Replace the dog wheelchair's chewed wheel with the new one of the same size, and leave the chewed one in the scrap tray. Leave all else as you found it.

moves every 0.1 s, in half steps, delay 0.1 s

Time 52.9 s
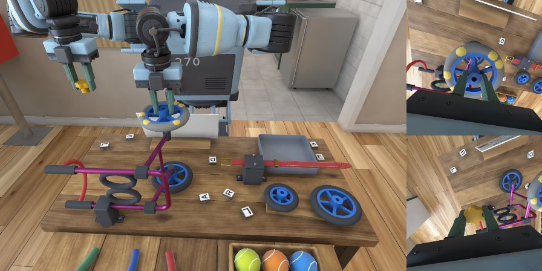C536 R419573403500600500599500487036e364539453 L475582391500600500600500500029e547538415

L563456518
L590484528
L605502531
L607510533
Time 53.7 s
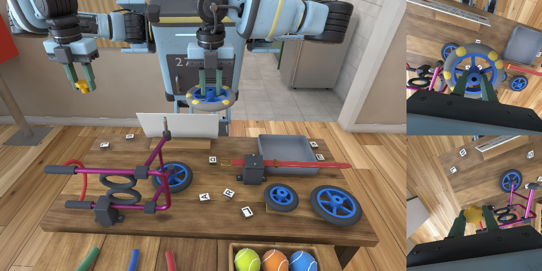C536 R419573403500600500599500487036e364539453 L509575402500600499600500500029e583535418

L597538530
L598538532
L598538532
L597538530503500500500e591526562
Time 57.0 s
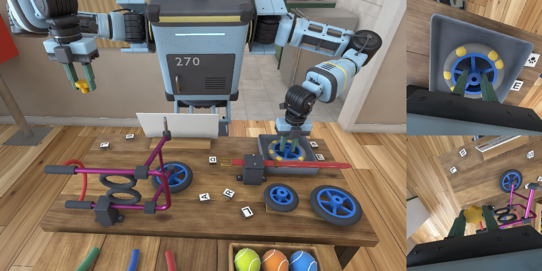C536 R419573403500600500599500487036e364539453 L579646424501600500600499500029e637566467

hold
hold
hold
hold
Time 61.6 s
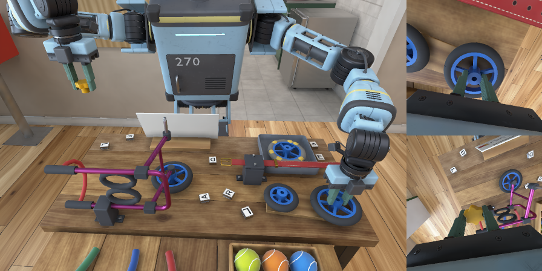C536 R419573403500600500599500487036e364539453 L599644364500600500600500500029e616570436

L500460500
L499438498e510468503
L500428500e510462503
L500410500e511460504
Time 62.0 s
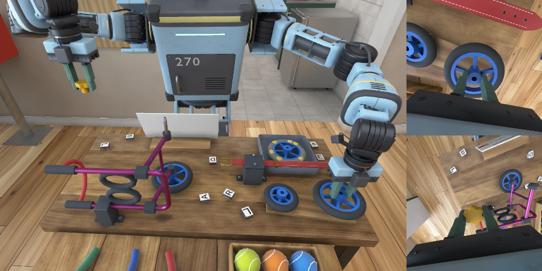C536 R419573403500600500599500487036e364539453 L599634363500600500600500500029e618567437

L494398502e510458503
L472398506
L451408511
L428426517
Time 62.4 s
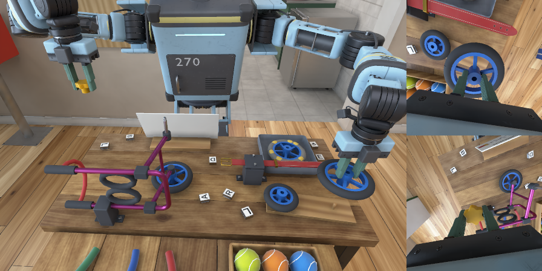C536 R419573403500600500599500487036e364539453 L596614364500600500600500500029e620558437

L410444520
L401456524e478478481
L401458524e473476478
L401456524e468478474
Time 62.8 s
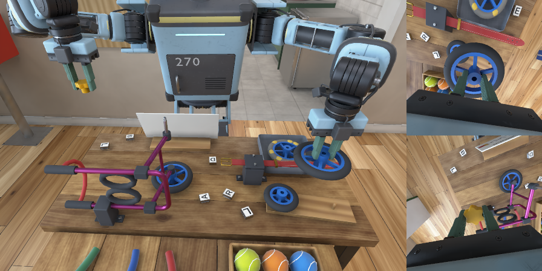C536 R419573403500600500599500486036e364539453 L576602369500600500600500500029e617553435

L401458524e463482470
L400456522e457480469
L401456521e452478469
L401456524e446474468
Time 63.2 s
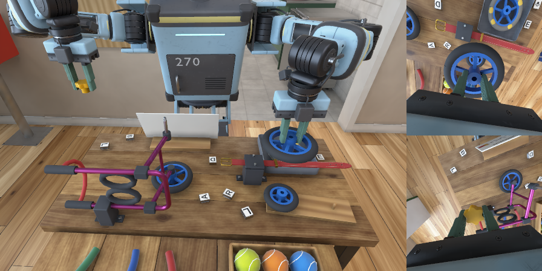C536 R419573403500600500599500487036e364539453 L555592373500600500600500500029e609549429

L401460524
L401456524500500500500
L402456523
L402456523
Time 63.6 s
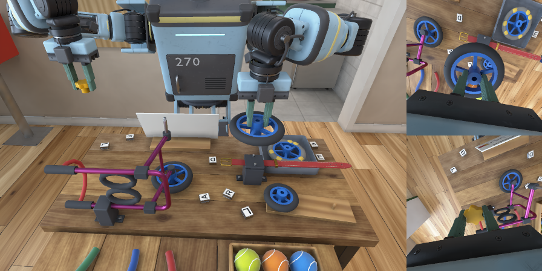C536 R419573403500600500599500487036e364539453 L534583378500600500600500500029e597544422

L400458522e424468479
L398462524e420466483
L398468524
L396476525
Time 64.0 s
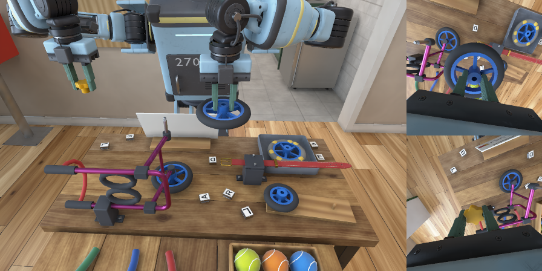C536 R419573403500600500599500487036e364539452 L512575383500600500600500500029e581537417

L395484523
L394490524
L395498526e408488504
L405510523
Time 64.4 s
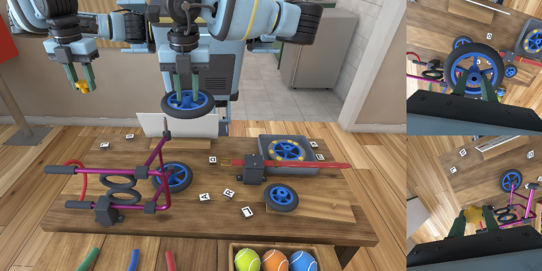C536 R419573403500600500599500487036e364539453 L489572388500600500600500500029e561534415

L422520519
L453528510
L482532503
L498520501
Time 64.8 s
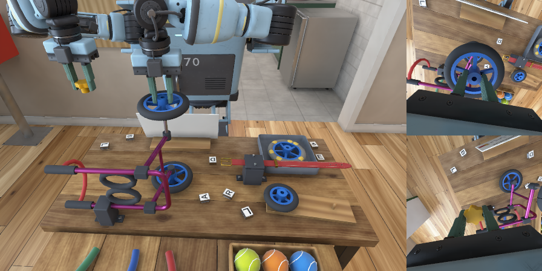C536 R419573403500600500599500487036e364539453 L475576391500600500600500500029e546535416

L500506500
hold
hold
L500506500
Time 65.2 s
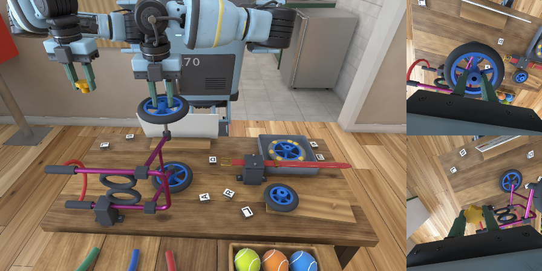C536 R419573403500600500599500487036e364539453 L475578391500600500600500500029e546537416

L500514500
L500518500
L500518500
L500516500
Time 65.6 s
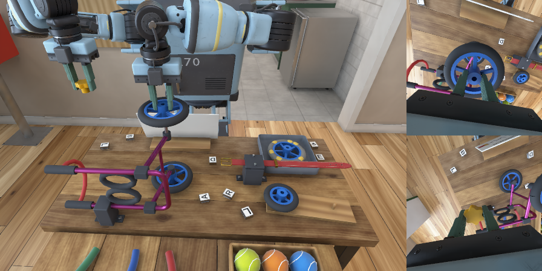C536 R419573403500600500599500487036e364539453 L475581391500600500600500500029e546538415

L500514500
L500510500
hold
hold
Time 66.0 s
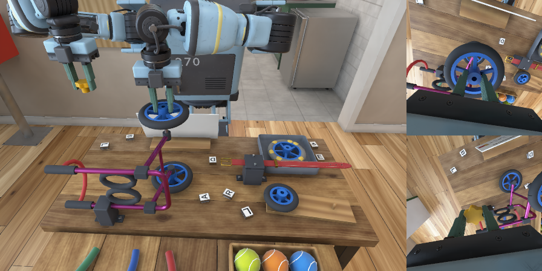C536 R419573403500600500599500487036e364539453 L475583391500600500600500500029e547539415

L502508499
hold
L503508500
hold
L501508502
L500508503
L498508501
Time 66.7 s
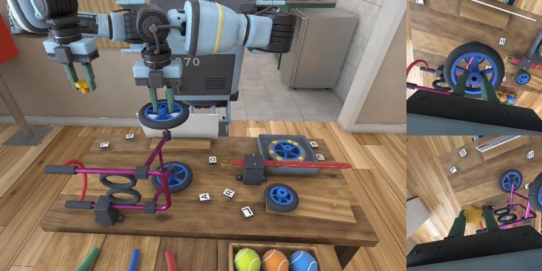C536 R419573403500600500599500487036e364539453 L475583391499600500600501500029e547539415

L497508500
L498508497
L498508497500500500500
L500508497
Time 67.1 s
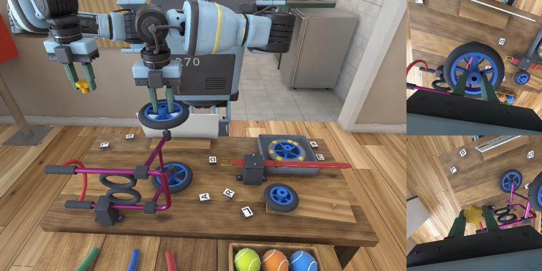C536 R419573403500600500599500487036e364539453 L475583391500600500600500500029e546539415

L502504499
L503498500
L504498502
L501498502
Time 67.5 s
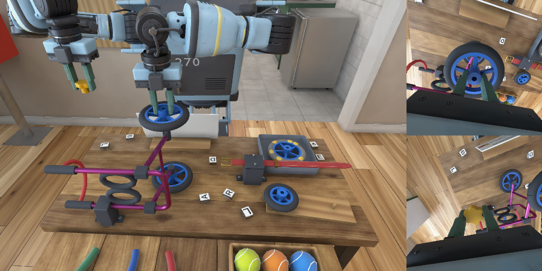C536 R419573403500600500599500487036e364539453 L475584390500600500600500500029e547540415

L498500501
hold
hold
hold
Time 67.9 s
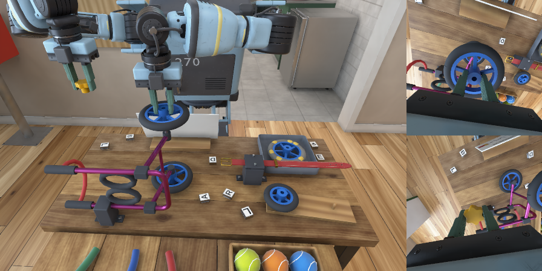C536 R419573403500600500599500487036e364539453 L475584391500600500600500500029e547540415

L500512500
L500524500e502506499
L501534502
L501536502
L501536502
